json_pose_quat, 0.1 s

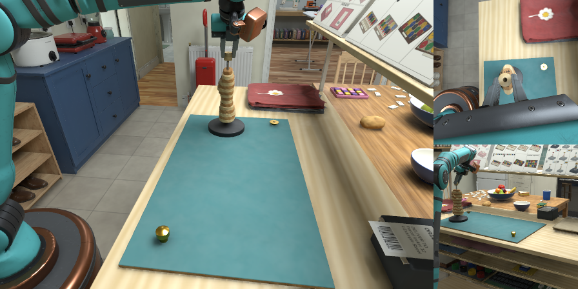R 798 272 282, 0 47 -88, 100 0 0, 24. Camera 717 -580 461, 5 85 -52, 100 -5 0
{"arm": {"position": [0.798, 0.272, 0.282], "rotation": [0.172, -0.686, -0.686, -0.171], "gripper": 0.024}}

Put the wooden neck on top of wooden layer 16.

{"arm": {"position": [0.799, 0.272, 0.274], "gripper": 0.015}}
